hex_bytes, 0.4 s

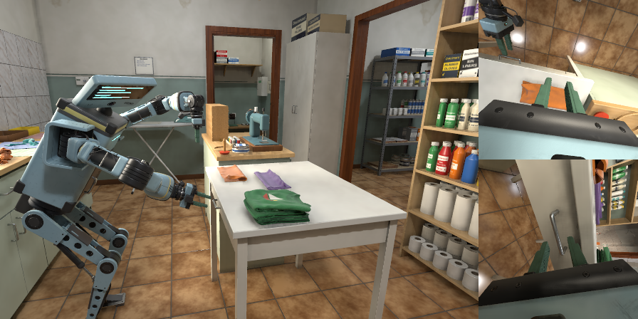R -157 529 1241, 90 38 22, 37 -93 8, 36. L -229 263 1469, 1 100 -1, -23 1 97, 27. Base. Camera 1291, 0 25 97, 100 -1 0

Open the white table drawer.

7E87FE930800800800AC1800800800800800800C17800800800
